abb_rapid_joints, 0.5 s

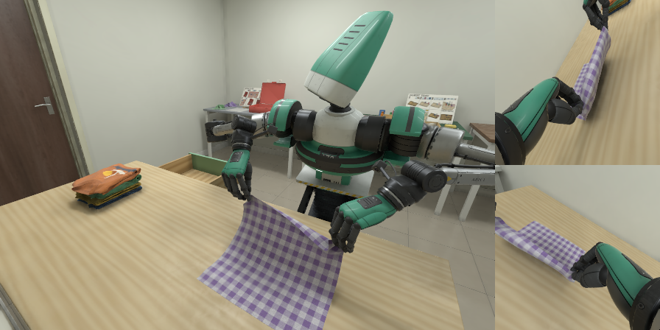R joints 65 71 -42 138 68 -76 62, 441 -154 940, -4 25 -97, 100 9 -2, 0, tips 14 43 124, 21 53 126, 4 50 126, -13 47 122, -27 49 110. L joints 89 75 -76 131 85 -46 6, 452 124 910, 9 -16 -98, -62 77 -18, 0, tips 16 -49 120, 21 -56 125, 4 -55 125, -13 -51 121, -27 -53 109. Torso joints 175. Base. Camera 940 172 1286, -78 -50 -38, -54 84 -1
T_ROB_R: MoveAbsJ [65.1,71.2,-42.3,138.2,67.8,-75.7,61.6], vmax, fine, tool0;
T_ROB_R: g_MoveTo 0.0;
T_ROB_R: Set_thumb [14.3,43.2,124.2];
T_ROB_R: Set_index [21.4,52.5,126.3];
T_ROB_R: Set_middle [4.3,49.5,125.7];
T_ROB_R: Set_ring [-12.6,47.4,121.9];
T_ROB_R: Set_little [-27.2,49.2,109.5];
T_ROB_L: MoveAbsJ [88.6,75.4,-76.0,131.3,85.2,-45.6,5.8], vmax, fine, tool0;
T_ROB_L: g_MoveTo 0.0;
T_ROB_L: Set_thumb [16.4,-48.8,120.2];
T_ROB_L: Set_index [20.5,-56.1,125.4];
T_ROB_L: Set_middle [4.2,-54.8,124.9];
T_ROB_L: Set_ring [-12.7,-51.0,121.3];
T_ROB_L: Set_little [-27.2,-52.8,109.1];
Set_torso [174.6];
Set_base [0.0,0.0,0.0];

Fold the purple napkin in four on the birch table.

T_ROB_R: MoveAbsJ [64.6,71.1,-42.7,137.8,67.5,-75.4,61.4], vmax, fine, tool0;
T_ROB_R: Set_thumb [16.5,57.9,118.5];
T_ROB_R: Set_index [20.1,41.3,122.0];
T_ROB_R: Set_middle [4.7,45.8,123.9];
T_ROB_R: Set_ring [-12.6,47.3,121.9];
T_ROB_R: Set_little [-27.1,49.2,109.5];
T_ROB_L: MoveAbsJ [88.0,75.2,-76.4,131.0,84.6,-45.2,5.7], vmax, fine, tool0;
T_ROB_L: Set_thumb [17.3,-56.6,117.2];
T_ROB_L: Set_index [19.9,-46.1,121.5];
T_ROB_L: Set_middle [4.6,-50.4,122.7];
T_ROB_L: Set_ring [-12.7,-50.9,121.3];
T_ROB_L: Set_little [-27.1,-52.8,109.1];
Set_base [-0.1,0.2,0.0];
